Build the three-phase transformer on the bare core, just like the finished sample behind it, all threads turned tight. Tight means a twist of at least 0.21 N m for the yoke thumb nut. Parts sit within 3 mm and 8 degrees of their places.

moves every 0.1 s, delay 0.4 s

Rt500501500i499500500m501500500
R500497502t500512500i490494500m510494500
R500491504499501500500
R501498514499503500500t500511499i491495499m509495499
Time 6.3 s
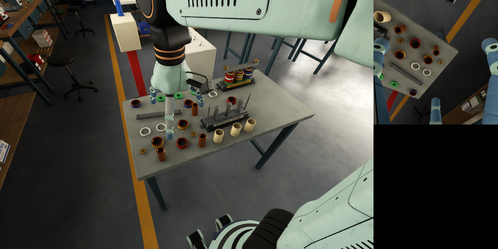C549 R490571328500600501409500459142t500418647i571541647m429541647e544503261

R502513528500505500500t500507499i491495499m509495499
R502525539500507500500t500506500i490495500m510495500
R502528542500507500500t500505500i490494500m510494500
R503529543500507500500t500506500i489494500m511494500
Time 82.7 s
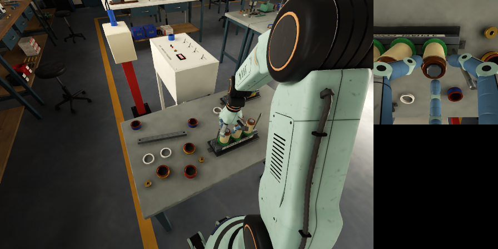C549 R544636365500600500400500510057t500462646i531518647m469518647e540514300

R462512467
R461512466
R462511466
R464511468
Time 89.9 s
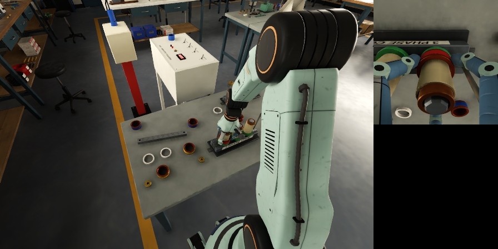C549 R546654366500600500400500510052t500465646i530517646m471516646e542523314

R500482501t500497500i503502500m497502500
R500468500t500495500i504502500m496503500
R500457500t500493500i506503500m493504500
R500451500t500496500i504503500m495503500
R497449500t500498500
R489451496
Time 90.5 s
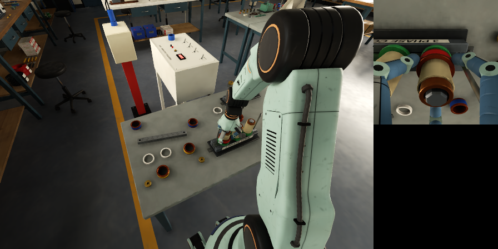C549 R546649366500600500400500510057t500463646i532518646m469518646e542520309

R478460490
R466481485
R458503482
R456517481
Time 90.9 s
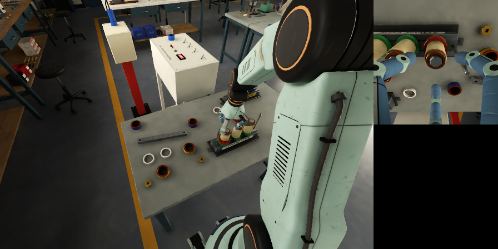C549 R545628366500600500400500510068t500458646i537521646m464521646e541512296

R457523481500501501500
R457526481
R460526482
R467530485
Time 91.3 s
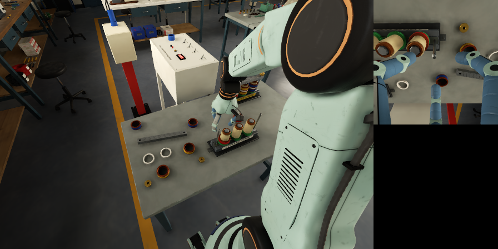C549 R530622359501600500400501510068t500458646i537521646m464521646e537509290

R476533489
R488528494
R496520498
R499510499
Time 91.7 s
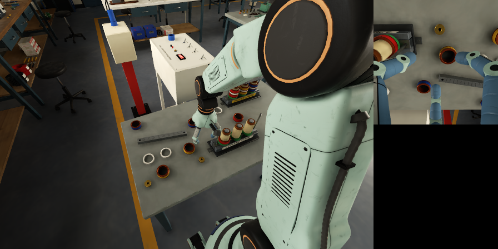C549 R512634351500600501401500511068t500458646i537521646m464521646e530512294

R500503500500500500500
R500500500
hold
B501500500
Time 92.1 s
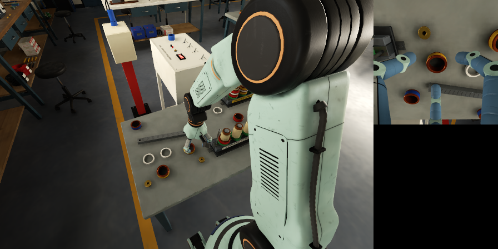C549 R507644349500600500401500511068t500458646i537521646m464521646e527515299

B510500501
B523500501
B531501501
B529501502
B516500501
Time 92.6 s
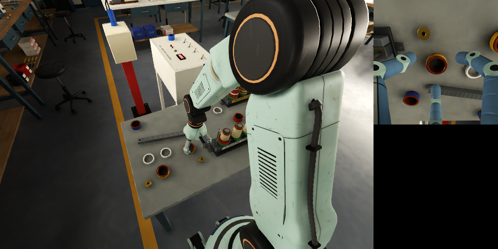C549 R507644349500600500401500511068t500458646i537521646m464521646e526515300

hold
hold
hold
hold
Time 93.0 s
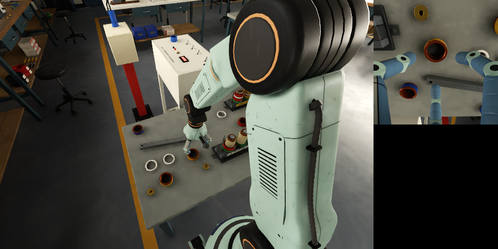C550 R507645348500600500401500511068t500458646i537521646m464521646e528515298

hold
hold
hold
hold
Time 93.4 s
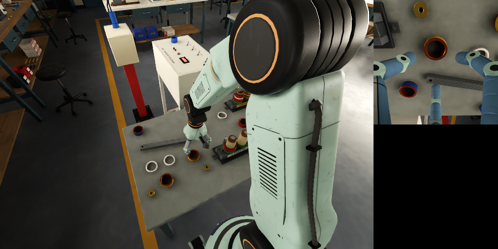C549 R507644349500600500401500511068t500458646i537521646m464521646e527515299

hold
R500507500
R501515499
R501526499
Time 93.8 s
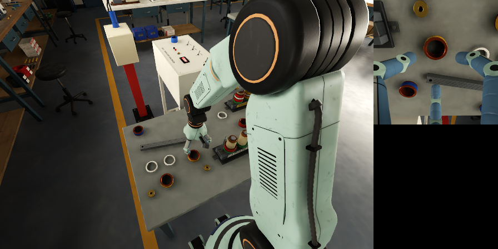C549 R507645349500600500401500511068t500458646i537521646m464521646e527515299

R500535500
R500536501
R500533500
R500524499
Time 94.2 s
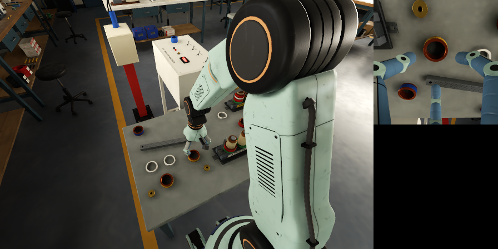C549 R507649349500600500401500511068t500458646i537521646m464521646e525518303

R500515499
R500507500
hold
hold
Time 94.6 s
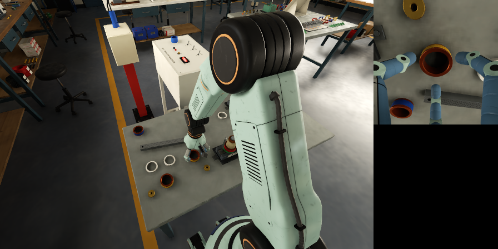C549 R507664349500600500401500511068t500458646i537521646m464521646e522526313

hold
Rt500512500i490494500m510494500
hold
Rt500512500i490494500m510494500
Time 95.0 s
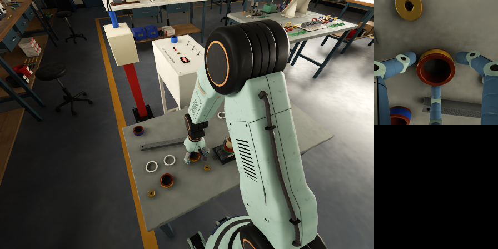C549 R507667349500600500401500511068t500458646i537521646m464521646e521527314

Rt500500499i498499499m501500499
Rt500505497i491495496m507496497
Rt500510496i485491494m513492495
R500496500t500512496m514492495
R500488500i486491495
R500476500
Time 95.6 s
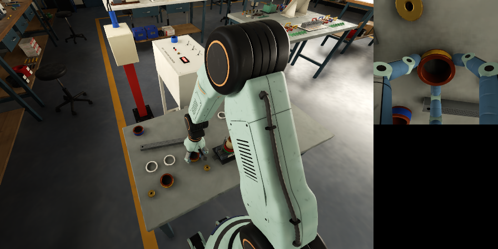C549 R507667349500600500401500511054t500466647i531518647m470517647e521527314

R500463500
R500454500
R501451501
R506450502
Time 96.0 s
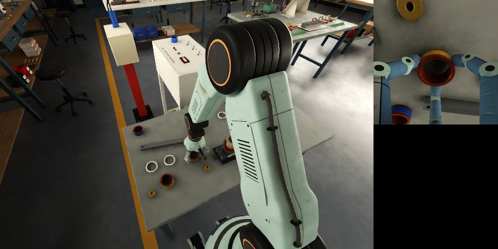C549 R507665349500600500401500511053t500466646i530518646m470517646e522526312

R513451504
R523456506
R533464508
R541474509
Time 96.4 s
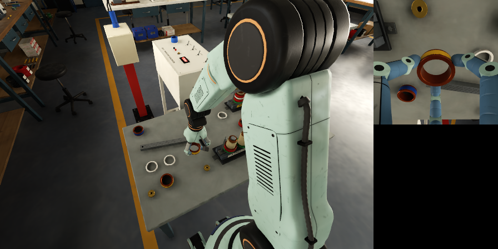C549 R507644349500600501401500511052t500466646i530517646m470517646e529513296

R546483510
R549489511
R550492512
R550494512
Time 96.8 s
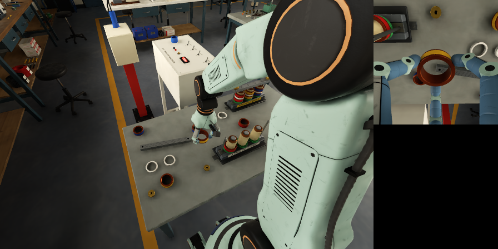C549 R519626352500600500401499511052t500466646i530517646m470517646e536508287

R551494512
R549496511
R549500511
R541509509
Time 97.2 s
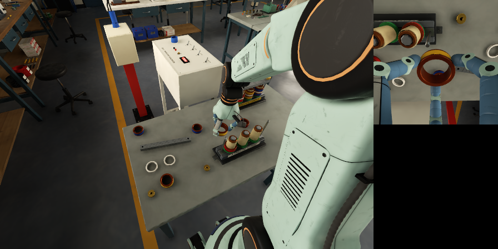C549 R540621356499600500401499511052t500466646i530517646m470517646e541508287

R532522507
R519527504
R508523502
R501514500
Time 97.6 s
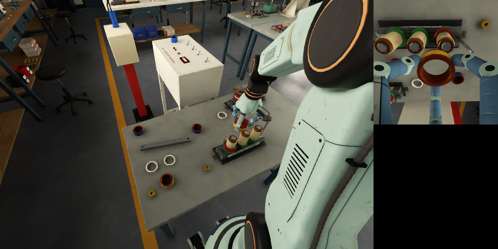C549 R561620361500600500401500511052t500466646i530517646m470517646e546510293

hold
hold
hold
R500508501500499500500
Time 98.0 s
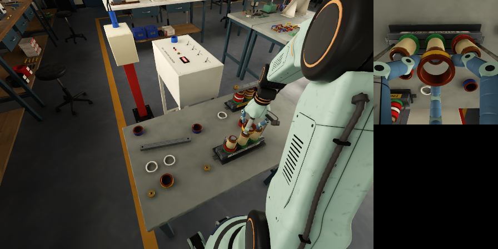C549 R569630362500600500401500511052t500466646i530517646m470517646e549514299

R500515502
R500518501
R500518500
R500520500
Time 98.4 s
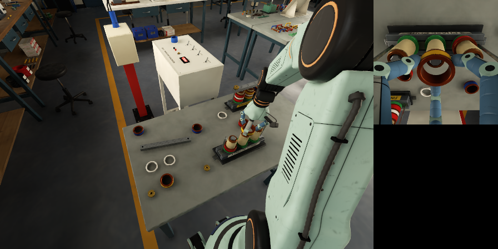C549 R568631362500600500401500511052t500466646i530517646m470517646e549514300

R500524500
R500528500i486490495m514493495
R500529500
R500523499
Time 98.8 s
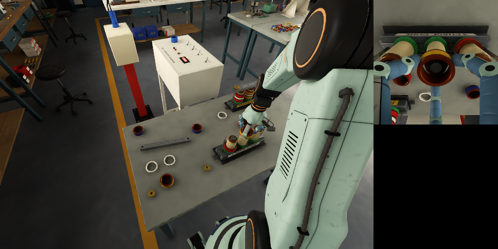C549 R569640363500600500400500510052t500466646i530517646m470517646e550517305

R500514499
R500506500
hold
hold
